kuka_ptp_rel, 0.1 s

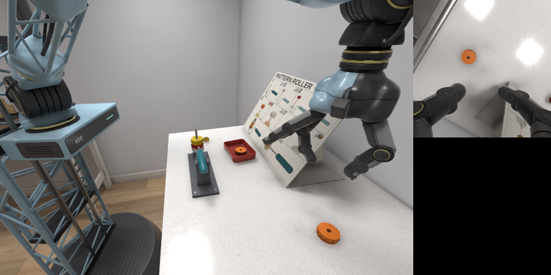R joints 33 53 32 60 -26 74 -140, 874 -259 174, -1 1 -100, -72 69 1, 49, tips 0 -37 176, 30 125 156, 0 35 178, -30 119 162. Torso joints 545. Base. Camera 649 -580 404, -7 88 -47, 100 5 -6

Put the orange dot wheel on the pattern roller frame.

PTP_REL {A1 0.02, A2 1.89, A3 -0.35, A4 -1.65, A5 -0.36, A6 -0.33, A7 -1.04}
GRIP(49.0)
